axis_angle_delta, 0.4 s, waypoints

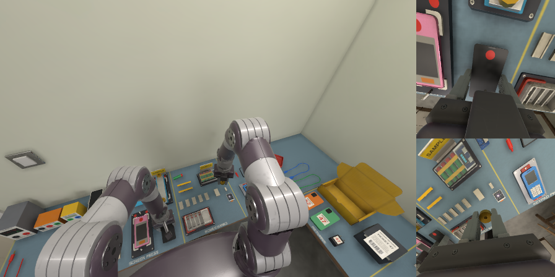R 392 -240 165, -1 0 -100, -40 -92 0, 26. L 326 89 21, 0 1 -100, 2 -100 -1, 64. Base. Camera 20 -28 884, 68 -24 -69, -33 -94 0

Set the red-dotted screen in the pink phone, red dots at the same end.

right position: 0.0 0.0 0.0; gripper: 2.1
left position: 0.6 3.4 4.1; gripper: 5.8
base: 0.0 0.0 0.0
